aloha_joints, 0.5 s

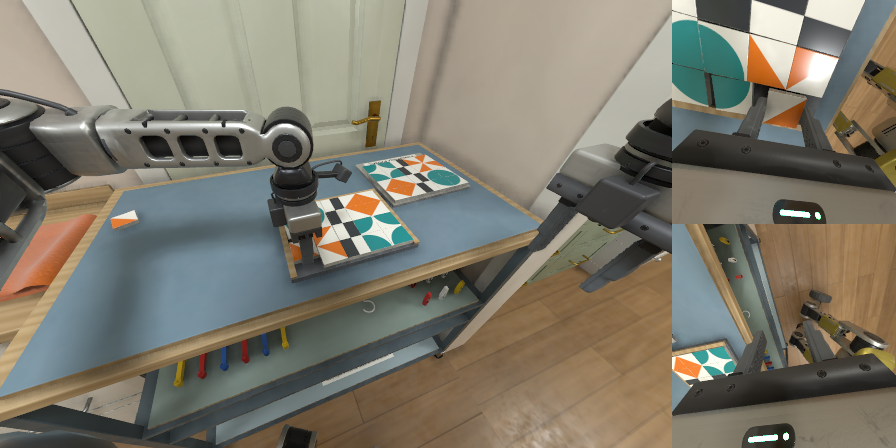R joints 97 60 -72 123 -73 108 -53, 340 -229 154, 0 0 -100, -87 -49 0, 52. L joints 96 39 -94 113 94 -88 13, 395 125 49, 1 0 -100, -87 -50 -1, 47. Torso joints 387. Base. Head 10 42. Camera 122 15 367, 73 13 -67, 17 -98 0
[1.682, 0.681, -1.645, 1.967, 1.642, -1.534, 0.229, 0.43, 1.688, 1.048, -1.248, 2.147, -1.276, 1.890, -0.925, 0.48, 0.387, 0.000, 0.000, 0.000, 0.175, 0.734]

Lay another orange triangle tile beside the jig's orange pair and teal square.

[1.665, 0.683, -1.652, 1.928, 1.625, -1.524, 0.189, 0.38, 1.688, 1.048, -1.248, 2.148, -1.276, 1.890, -0.925, 0.48, 0.387, 0.000, 0.000, 0.000, 0.174, 0.734]
